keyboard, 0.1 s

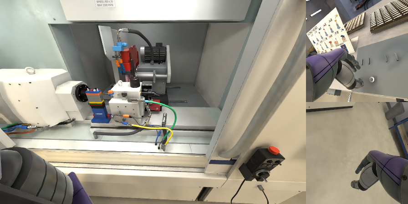R 330 817 -270, -32 88 -35, 90 39 16, 13, tips 14 27 125, 15 67 125, 6 43 74, -10 40 66. L -513 429 -227, 1 100 1, 90 -1 44, 32, tips 14 -23 125, 24 -70 125, 7 -70 125, -10 -40 66. Base. Head 37 31. Camera 1457, 0 52 85, 100 0 0

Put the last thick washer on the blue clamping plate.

R> x1 L> d2 f1 s2 x1
